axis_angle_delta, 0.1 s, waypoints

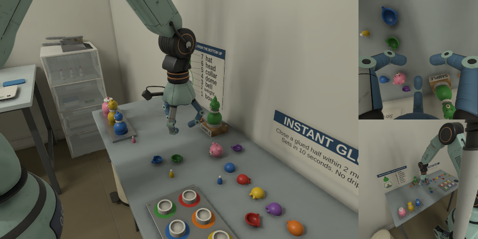R 417 61 874, -1 0 -100, 75 66 -1, 47, tips 0 -31 132, 27 15 133, -28 16 132. Base. Camera 145 -501 1239, 38 79 -47, 89 -45 -4

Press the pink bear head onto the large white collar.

position: 5.4 -6.8 -1.8; rotation: -0.06 -0.02 -1.00 10.4; gripper: 4.7; thumb: 0.0 0.0 0.0; index: 0.0 0.0 0.0; middle: 0.0 0.0 0.0
base: 0.0 0.0 0.0
